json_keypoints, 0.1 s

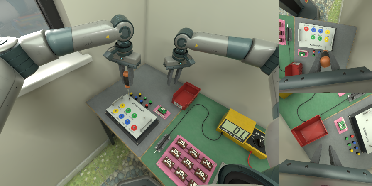R 605 -312 124, 1 0 -100, 1 100 0, 30. L 588 -52 194, 0 0 -100, 62 78 0, 29. Base. Head -12 49. Camera 133 -18 629, 64 -13 -76, -21 -98 0
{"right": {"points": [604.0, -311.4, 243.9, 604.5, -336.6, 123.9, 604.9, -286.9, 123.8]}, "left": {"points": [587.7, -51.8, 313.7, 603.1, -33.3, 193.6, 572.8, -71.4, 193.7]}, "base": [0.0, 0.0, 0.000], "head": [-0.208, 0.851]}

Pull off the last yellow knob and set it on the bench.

{"right": {"points": [604.0, -311.4, 243.8, 604.5, -336.6, 123.9, 604.9, -286.9, 123.7]}, "left": {"points": [588.0, -51.8, 302.7, 592.8, -43.3, 182.7, 583.7, -61.1, 182.7]}, "base": [0.0, 0.1, 0.000], "head": [-0.206, 0.851]}
